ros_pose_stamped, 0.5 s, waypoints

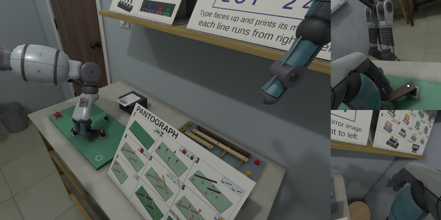R 590 -99 522, 0 -1 -100, 87 -50 0, 119, tips 21 -14 152, 30 130 154, 6 130 155. L 404 541 56, 2 10 -100, 56 82 9, 16, tips 21 -40 153, 33 -75 155, 10 -76 154. Base. Camera 334 -136 609, 48 66 -58, 83 -56 6
right_pose: {position: {x: 0.5902, y: -0.0987, z: 0.5217}, orientation: {x: 0.866, y: 0.500, z: -0.003, w: 0.003}}
right_gripper: {position: 0.1190}
right_thumb: {thumb_x: 0.0213, thumb_y: -0.0136, thumb_z: 0.1519}
right_index: {index_x: 0.0299, index_y: 0.1296, index_z: 0.1536}
right_middle: {middle_x: 0.0058, middle_y: 0.1303, middle_z: 0.1545}
left_pose: {position: {x: 0.4042, y: 0.5410, z: 0.0561}, orientation: {x: -0.296, y: -0.954, z: -0.049, w: 0.003}}
left_gripper: {position: 0.0157}
left_thumb: {thumb_x: 0.0208, thumb_y: -0.0398, thumb_z: 0.1531}
left_index: {index_x: 0.0330, index_y: -0.0753, index_z: 0.1548}
left_middle: {middle_x: 0.0098, middle_y: -0.0765, middle_z: 0.1542}
base: {forward: 0.0000, left: 0.0000, turn_left: 0.000}

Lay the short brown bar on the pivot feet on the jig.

right_pose: {position: {x: 0.5903, y: -0.0988, z: 0.5216}, orientation: {x: 0.866, y: 0.500, z: -0.003, w: 0.002}}
right_thumb: {thumb_x: 0.0212, thumb_y: -0.0135, thumb_z: 0.1519}
left_pose: {position: {x: 0.4059, y: 0.5425, z: 0.0527}, orientation: {x: -0.298, y: -0.954, z: -0.018, w: 0.011}}
left_gripper: {position: 0.0007}
left_thumb: {thumb_x: 0.0223, thumb_y: -0.0495, thumb_z: 0.1510}
left_index: {index_x: 0.0320, index_y: -0.0697, index_z: 0.1531}
left_middle: {middle_x: 0.0095, middle_y: -0.0731, middle_z: 0.1529}
base: {forward: 0.0000, left: -0.0002, turn_left: 0.000}
